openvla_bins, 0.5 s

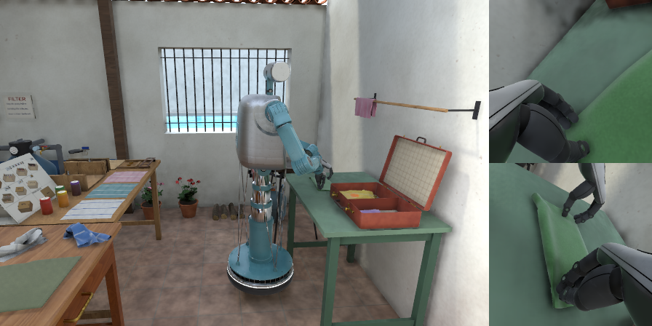R 486 157 1860, 0 96 27, 70 -20 68, 0, tips 16 47 123, 25 51 125, 6 48 125. L 575 104 2050, 0 96 27, -100 -1 5, 30, tips 15 -24 124, 21 -69 126, 4 -70 125. Base. Camera 682, 0 -96 -27

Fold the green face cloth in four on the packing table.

128 130 129 128 128 128 0 128 128 128 128 128 128 128 128 128 128 130 129 128 128 128 82 128 128 128 128 128 128 128 128 128 128 128 128
